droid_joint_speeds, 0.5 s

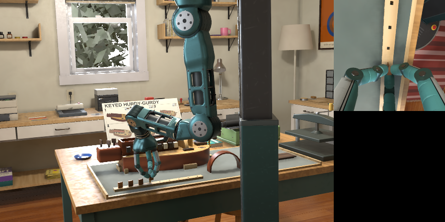R joints 18 -12 116 -37 -93 -121, 285 -155 56, -15 6 -99, -7 99 7, 5, tips 0 -11 151, 10 6 151, -9 5 151. Torso joints 727. Base. Camera -16 1230 503, 16 -98 -14, -99 -16 -3

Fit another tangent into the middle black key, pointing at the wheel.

[-0.07, -0.07, 0.60, -0.12, -0.24, -0.15, 1.00, 0.000, 0.003, -0.002, 0.000, 0.000, 0.000, 0.003, -0.003, -0.001, 0.000, 0.000, 0.000, 0.000]
